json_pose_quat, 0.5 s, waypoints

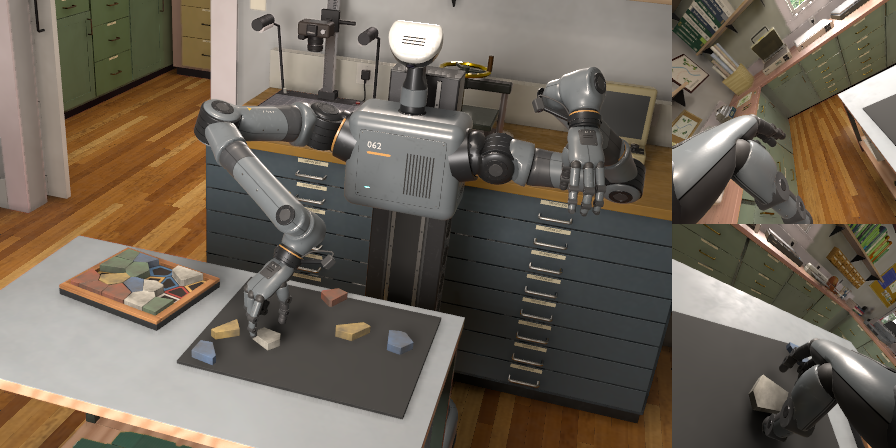R 559 -166 52, 1 -1 -100, 84 -53 2, 44, tips 17 5 124, 27 87 125, 6 44 75, -13 41 66. L 370 401 384, 0 0 -100, -96 -29 0, 96, tips 17 13 122, 29 -106 123, 6 -107 125, -18 -107 121. Base. Camera 1947 373 990, -87 -25 -42, -30 95 6
{"right": {"position": [0.559, -0.166, 0.052], "rotation": [0.009, 0.876, 0.482, 0.004], "gripper": 0.044, "thumb": [0.017, 0.005, 0.124], "index": [0.027, 0.087, 0.125], "middle": [0.006, 0.044, 0.075], "ring": [-0.013, 0.041, 0.066]}, "left": {"position": [0.370, 0.401, 0.384], "rotation": [0.000, 0.803, -0.595, 0.000], "gripper": 0.096, "thumb": [0.017, 0.013, 0.122], "index": [0.029, -0.106, 0.123], "middle": [0.006, -0.107, 0.125], "ring": [-0.018, -0.107, 0.121]}, "base": [0.000, 0.000, 0.000]}

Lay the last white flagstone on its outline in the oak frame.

{"right": {"position": [0.560, -0.168, 0.040], "gripper": 0.040, "thumb": [0.017, 0.006, 0.124], "index": [0.027, 0.087, 0.124]}}
